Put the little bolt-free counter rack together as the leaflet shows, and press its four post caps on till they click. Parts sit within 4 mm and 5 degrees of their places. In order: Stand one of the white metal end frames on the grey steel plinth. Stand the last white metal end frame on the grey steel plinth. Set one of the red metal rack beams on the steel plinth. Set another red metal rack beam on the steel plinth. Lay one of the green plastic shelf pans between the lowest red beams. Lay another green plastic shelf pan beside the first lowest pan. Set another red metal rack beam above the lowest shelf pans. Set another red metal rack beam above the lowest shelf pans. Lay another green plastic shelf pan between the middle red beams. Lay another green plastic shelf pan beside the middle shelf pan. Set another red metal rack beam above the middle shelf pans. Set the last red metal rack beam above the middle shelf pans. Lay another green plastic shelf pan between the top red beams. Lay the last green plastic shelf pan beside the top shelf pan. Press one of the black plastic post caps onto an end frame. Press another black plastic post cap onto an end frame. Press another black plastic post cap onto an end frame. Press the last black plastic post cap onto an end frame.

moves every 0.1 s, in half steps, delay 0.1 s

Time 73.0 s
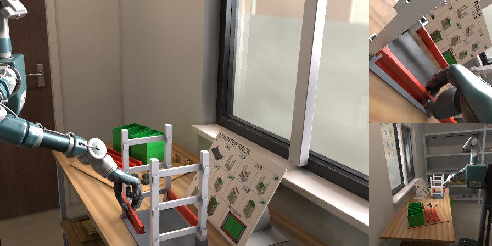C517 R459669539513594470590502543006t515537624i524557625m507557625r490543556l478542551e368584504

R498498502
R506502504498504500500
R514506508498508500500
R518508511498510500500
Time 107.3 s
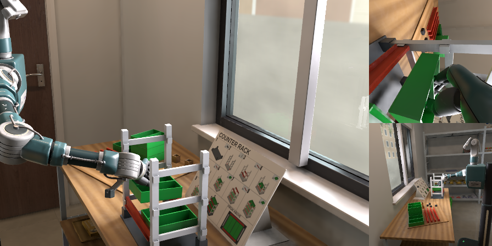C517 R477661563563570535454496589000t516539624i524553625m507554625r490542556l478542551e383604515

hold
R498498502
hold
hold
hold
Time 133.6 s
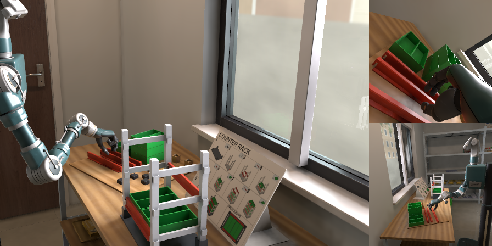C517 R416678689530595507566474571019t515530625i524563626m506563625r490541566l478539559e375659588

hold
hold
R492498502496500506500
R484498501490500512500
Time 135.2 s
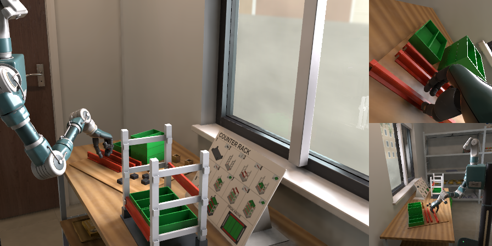C517 R409683689513599489568500574019t515530625i524563626m506563625r490541566l478539559e377657597

R498530500
R498518500
hold
hold
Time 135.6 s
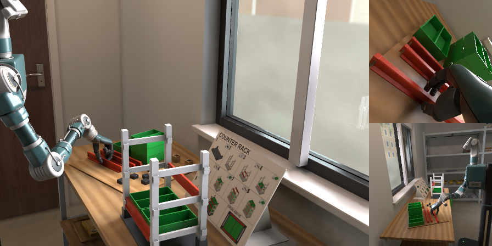C517 R409689689513599489568500574019t515530625i524563626m506563625r490541566l478539559e375658595

Rt500504500i500496500m500497500
Rt500506500i500494500m500495500
Rt500506500i500493500m500495500
Rt500506500i500493500m500495500
Ri500496500m500495500
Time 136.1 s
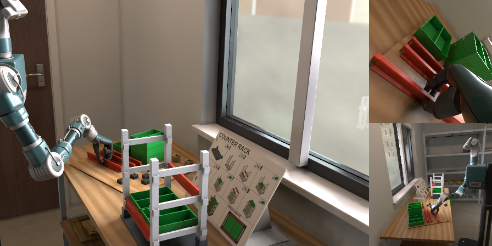C517 R409689689513599489568500574009t515535625i524558626m506559625r490541566l478539559e375658595

Rt500504498i499496498m500499499
Rt501510496i498494497m500497497r500500499l501500499
Rt502516494i498492497m499494497r500500497l501500497
R498494500t502518494i498491497m499493497
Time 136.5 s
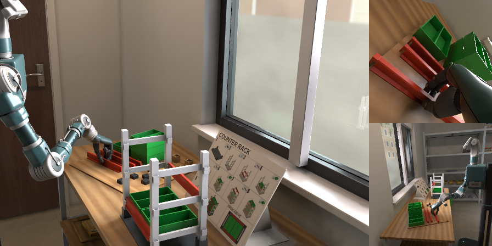C517 R408689689513599489568500574006t515536624i524556626m507557625r490541565l479539559e375658595

R498474502t502517494r500500497l501500497
R500450502r500500497l501501498
R500438502l500501498
R498442500r500500497l500500498
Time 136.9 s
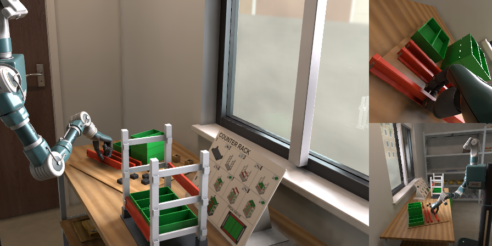C517 R409682689513599489568500574005t515537624i524556626m506557625r490541561l479540555e376657597

R498464500l500500498
Rr500501497l500501498
hold
hold
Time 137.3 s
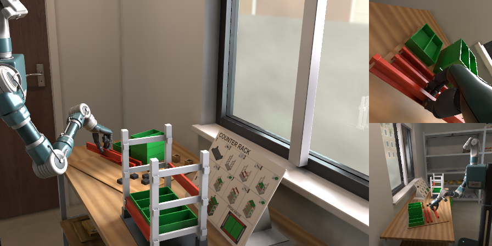C517 R409676689513599489568500574005t515537624i524556626m506557625r491541558l479540552e377657598

R498498502r499501498l500501499e522490495
Re552474488
Re571462484
R500498500e575456485
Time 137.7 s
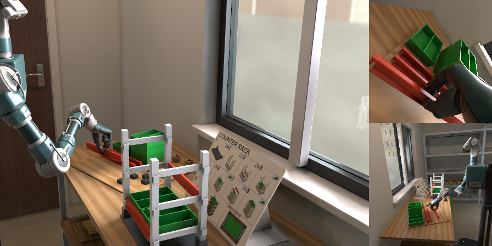C517 R409676689513598489568500574005t515537624i524556626m506557625r490542556l478542551e386652596

Re572452489
Re568448492
Re566444496
Re562440500
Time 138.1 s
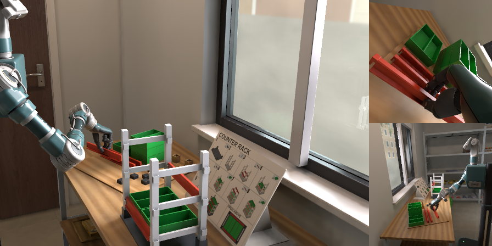C517 R409677689513598488568500574005t515537624i524556626m506557625r490542556l478542551e400642595

Re544454502
hold
hold
hold
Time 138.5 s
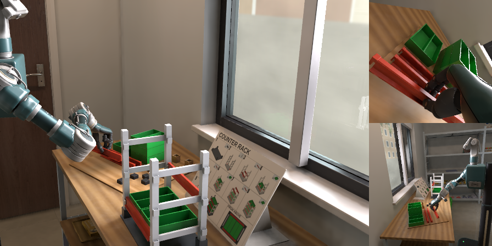C517 R409677689513599488568500574005t515537624i524556626m506557625r490542556l478542551e406636595

R502482486
R509464466500502500500
R516440443500506500500
R519424423500506500500
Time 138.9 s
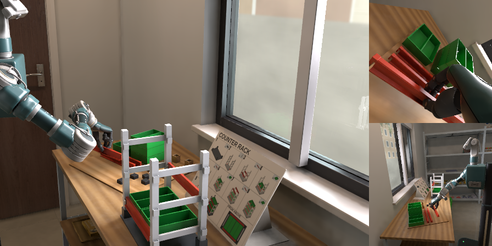C517 R410673685513599488568500573005t515537624i524556626m506557625r490542556l478542551e407635592

R523410411500508498500e529462429
R523404407500508498500e529454427
R523402407500508500500e523454427
R523404407500508500500e517452427
